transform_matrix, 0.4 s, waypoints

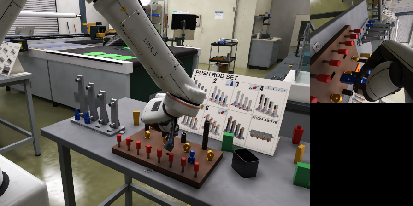R 602 -175 96, 72 0 -69, 0 100 0, 2, tips 21 48 176, 23 79 178, 9 64 89, -14 60 79, -31 59 72. Base. Camera -53 -539 462, 79 51 -33, 55 -83 2
matrix: -0.694 0.005 0.720 0.602 0.001 1.000 -0.005 -0.175 -0.720 -0.002 -0.694 0.096; gripper: 0.002; thumb: 0.021 0.048 0.176; index: 0.023 0.079 0.178; middle: 0.009 0.064 0.089; ring: -0.014 0.060 0.079; little: -0.031 0.059 0.072
base: 0.000 0.000 0.000

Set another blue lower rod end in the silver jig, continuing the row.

matrix: -0.664 0.006 0.748 0.600 0.006 1.000 -0.003 -0.104 -0.748 0.003 -0.664 0.123; gripper: 0.000; thumb: 0.023 0.061 0.172; index: 0.025 0.066 0.174; ring: -0.014 0.061 0.079; little: -0.030 0.059 0.072
